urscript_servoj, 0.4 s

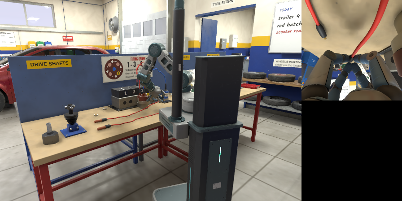R joints -1 -48 37 123 51 25 41, 574 37 90, 39 -61 -69, 85 -4 52, 11, tips 0 -21 155, 19 0 156, 0 9 152, -9 0 152. Torso joints 581. Base. Camera -920 536 500, 93 -25 -26, -27 -96 -1
servoj([-0.0114, -0.8445, 0.6412, 2.1510, 0.8836, 0.4431, 0.7220])
rq_move(238)
set_thumb([0.000, -0.021, 0.155])
set_index([0.019, 0.000, 0.156])
set_middle([0.000, 0.009, 0.152])
set_ring([-0.009, 0.000, 0.152])
set_torso([0.581])
set_base([0.000, 0.000, 0.0000])

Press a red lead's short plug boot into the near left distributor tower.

servoj([0.1245, -0.8559, 0.2473, 2.2710, 0.5894, 0.5113, 0.7468])
rq_move(255)
set_thumb([0.000, 0.003, 0.142])
set_index([-0.015, 0.000, 0.132])
set_middle([0.000, -0.015, 0.133])
set_ring([0.015, 0.000, 0.134])
set_base([0.000, 0.000, -0.0001])
